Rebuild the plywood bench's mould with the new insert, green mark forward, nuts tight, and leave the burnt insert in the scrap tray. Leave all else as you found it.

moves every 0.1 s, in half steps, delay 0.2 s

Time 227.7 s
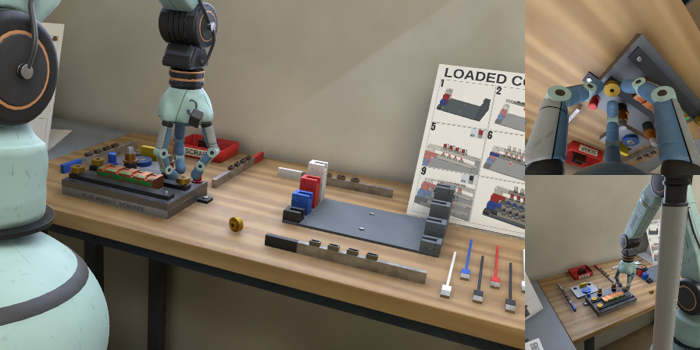C518 R472582489500600500400500510029t500478646i519511646m480512646e450447445

R501512502500390500500
R500510500500432500500
hold
R499500498500496500500
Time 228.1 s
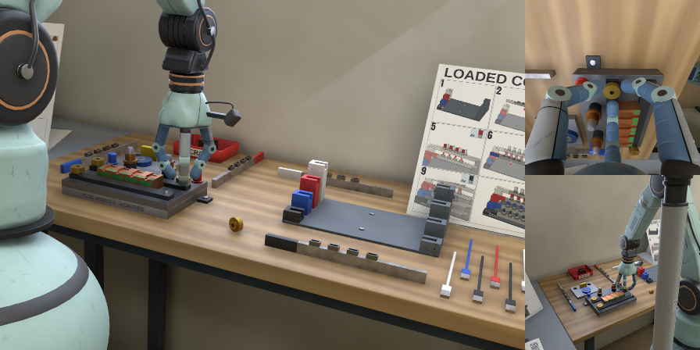C518 R472583489500600500428500431029t500478646i519511646m480512646e450448446

Rt500499501
hold
Rt500504500i497498500m504499500
R500500500500502500500t500506500
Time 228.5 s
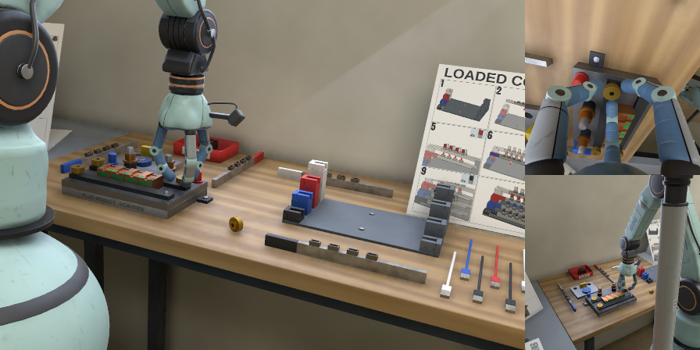C518 R472584489500600500436500423029t500477647i519511646m480511646e451448446

R500502500500506500500i497498501
R500502500500510500500t500500499i497498501m503498501
R500500500500518500500t500499499i496498500m499500500
R499500498500544500500t500503499i498499499m501499499
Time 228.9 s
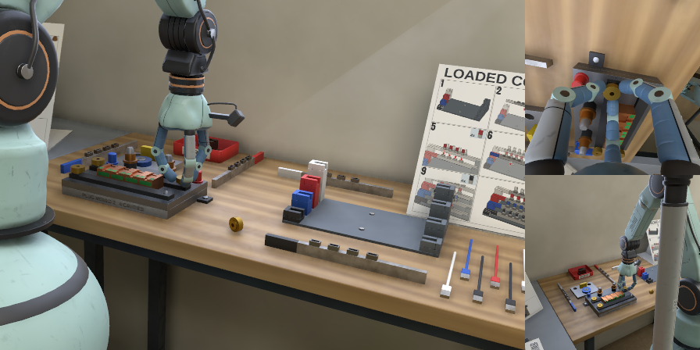C518 R472584489500600500434500425023t500481647i517509647m483510646e451448447

R500500500500574500500t500510497i491496495m508495495
R500500500500594500500t500515494i485493491m515491492
R500500500500604500500t500518492i480490488m520487488
R498500501500608500500m519486488
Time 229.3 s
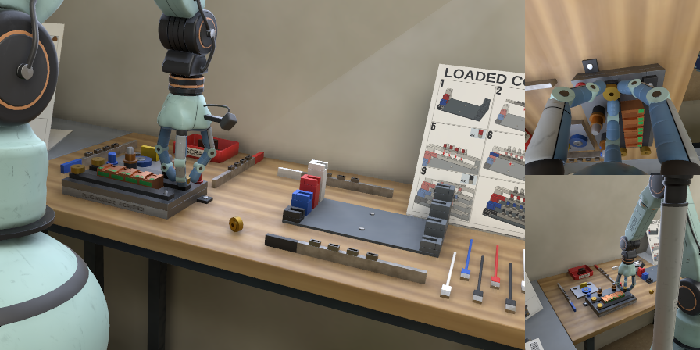C518 R472584489500600500409500458020t500482647i515508646m484511646e451448446

R500498500500612500500m518485488
R500498500500610500500m517485489
R500500500501610502500m517484489
R500498500501610502500
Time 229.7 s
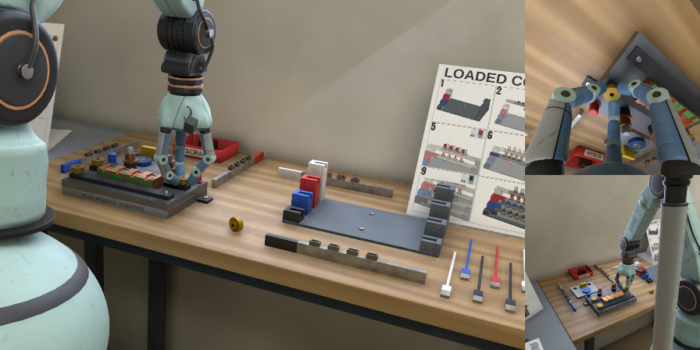C518 R472584489501600500407501538019t500483646i514508646m486511646e450448447

R502498499501612502500
R502500499500610500500m517483488
R502498499498610501500
R502498499499612503500
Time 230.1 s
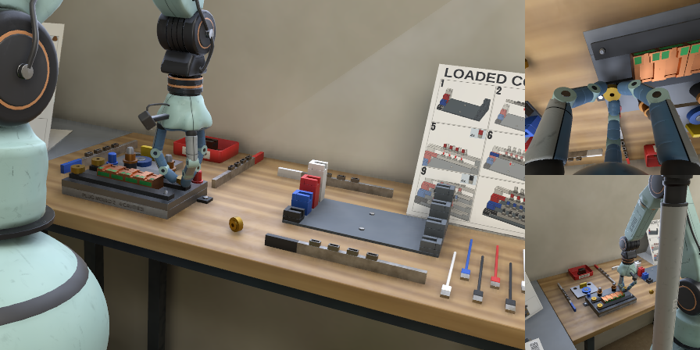C518 R471584489500600500465500594019t500483646i514509646m485511646e450448446

R502500499501610502500
R501498497500610500500
R501498497500610500500
R501498497500612500500m516482487
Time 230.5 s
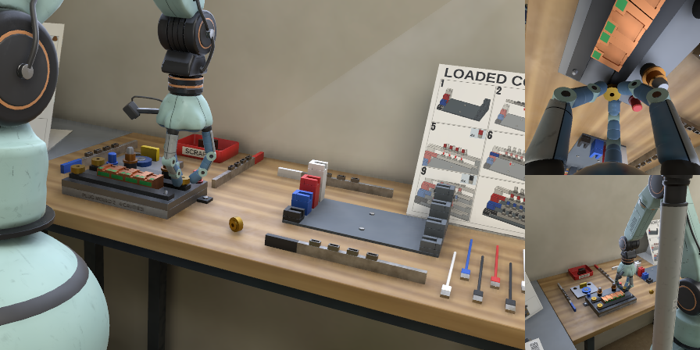C518 R472584490500600500546500589019t500483646i514509646m486511646e451448447

R501498497501608502500
R499498496501608502500
R499498496500610500500
R499498496500612500500
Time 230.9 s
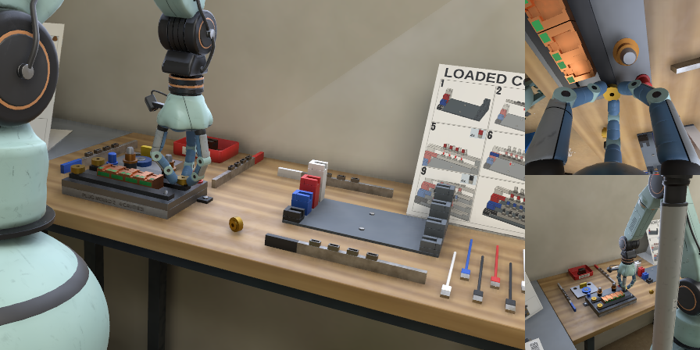C518 R472584490500600500597500526019t500483647i514509646m486511646e451449447

R499498496500612500500
R498498497501612502500
R498498497499612503500
R498498497498612501500
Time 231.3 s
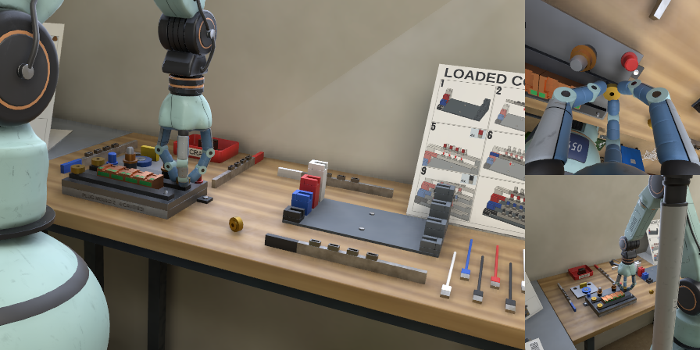C518 R472584490500600500584500446019t500482647i515508646m485510646e451448447

R496498498500612500500i480491488m515483488
R497498499500610500500
R497498499500604500500
R497498499500566500500
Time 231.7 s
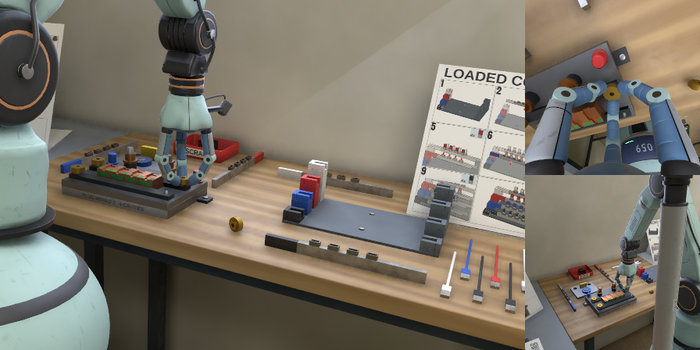C518 R472584489500600500517500401019t500482647i514508646m485509646e451448447

hold
R497498499498504501500
Ri482490489m517484488
hold
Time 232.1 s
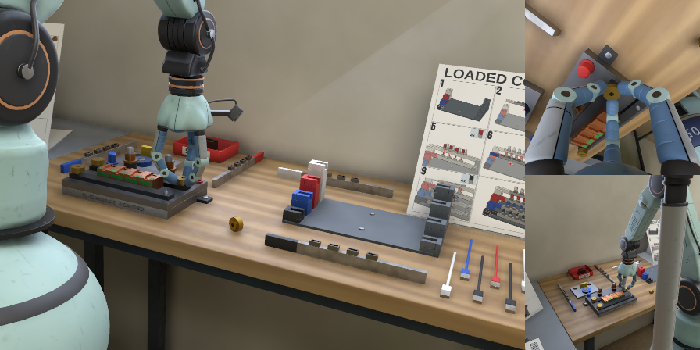C518 R472584489500600500477500403019t500482647i514508646m484509646e451448447

R497498499500498500500t500513494i486492492m513489492
R497494499500494500500t500504498i495497498m504496498
R497490499500484500500t500499500i501501500m499500500
R497486499502446499500t500497500i502502500m497501500
R498484501501408497500t500497499i503502499m496502499
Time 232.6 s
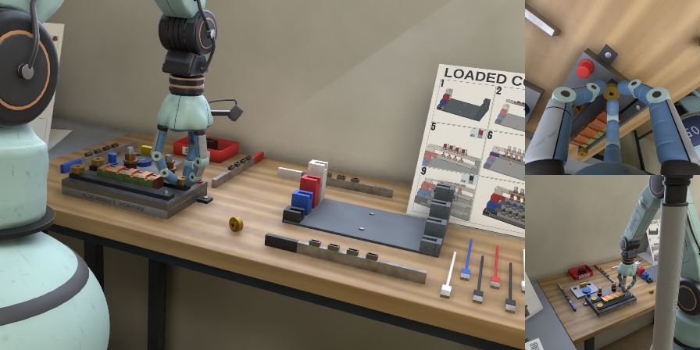C518 R472584489500600500478500402020t500481647i515508646m485509646e450448446

R500492500499392498500m498501500
R501498502498386501500t500498500i503501500
R500500500500386500500m499501501
R500500500499386498500
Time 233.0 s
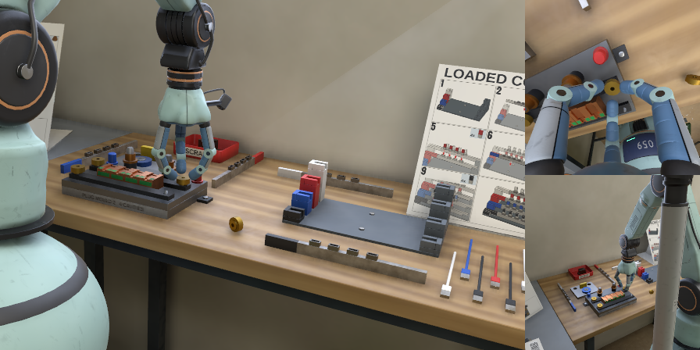C518 R472582489501600500535500406027t500478646i517510646m481511646e449447445

R500500500499386498500
R500500500500386500500
R502500499500390500500
R502500499500388500500
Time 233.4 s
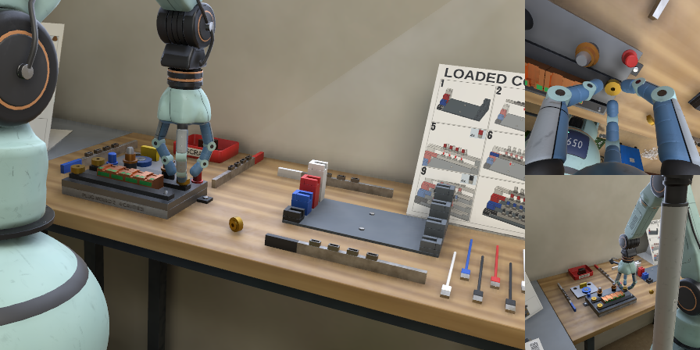C518 R472582489501600500594499466029t500477647i519511646m481511646e449447445

R500500500499386498500
R498500501499386498500
R500500500499388498500
R500500500500388500500
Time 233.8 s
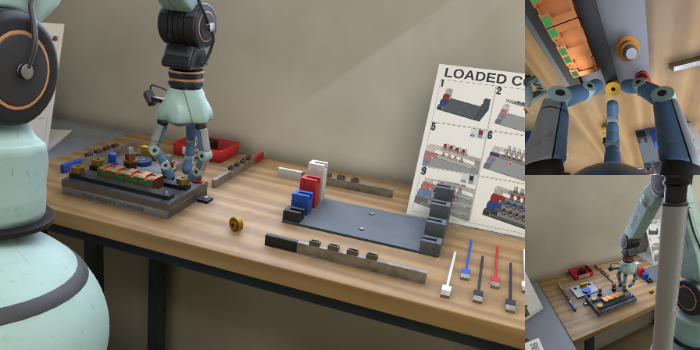C518 R472582489501600500588499547029t500477647i519511646m481511646e450447445

R500500500500388500500
R500500500499386498500
R500500500499386498500
R500500500499388498500
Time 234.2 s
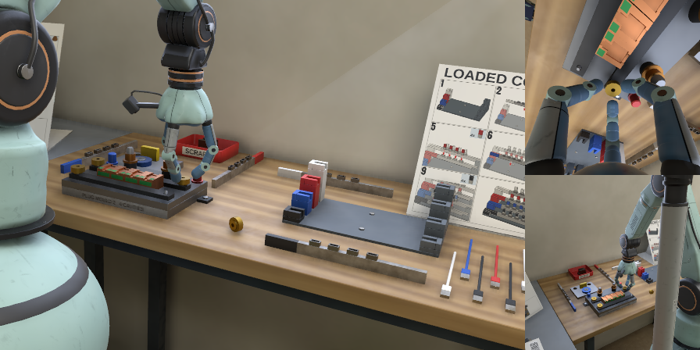C518 R472582489500600501523499597029t500477647i519511646m481511646e450447445

R500500500499386498500
R500500500499388498500
R500502500499386498500
R500506500500388500500
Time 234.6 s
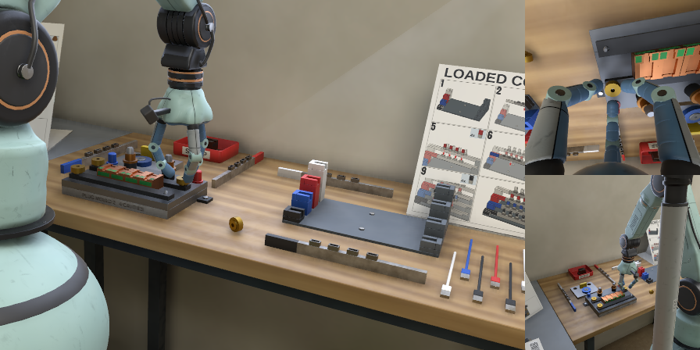C518 R472582489501600500443500582029t500477647i519511646m481511646e449447445

R500512500500386500500
R501514502499396498500
R500508500499436498500
R500502500500478500500
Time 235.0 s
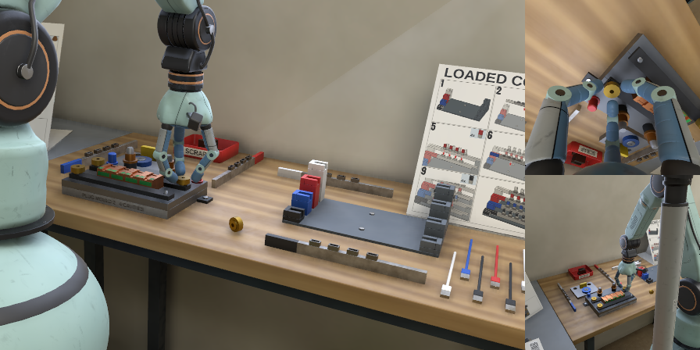C518 R472583489500600501400500510029t500477647i519511646m481511646e450448446

hold
hold
R499500498500502500500t500506500i497498501m504498500
R499500498500504500500
